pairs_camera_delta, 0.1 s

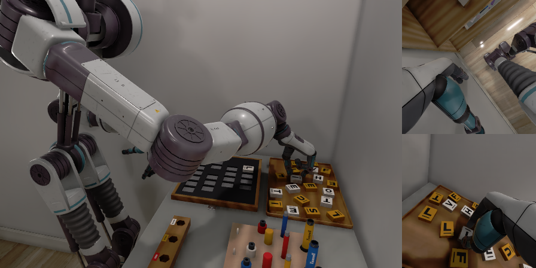R 351 138 1058, 2 89 46, 97 10 -24, 13, tips 22 35 153, 23 81 155, 9 54 93. L -297 135 1313, -74 48 47, -61 -77 -17, 119, tips 21 14 152, 30 -130 154, 6 -130 154. Base. Camera 1374, 1 -93 -36

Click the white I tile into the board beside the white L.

R: position x=+1 y=+5 z=+2 rotation rx=+0.1 ry=+0.0 rz=-0.1 grip=+1 thumb thumb_x=+0 thumb_y=-1 thumb_z=+0 index index_x=+0 index_y=+0 index_z=+0 middle middle_x=+0 middle_y=+0 middle_z=+0 | L: position x=+0 y=+0 z=+0 thumb thumb_x=+0 thumb_y=+0 thumb_z=+0 middle middle_x=+0 middle_y=+0 middle_z=+0 | base forward=+0 left=+0 turn_left=+0.0
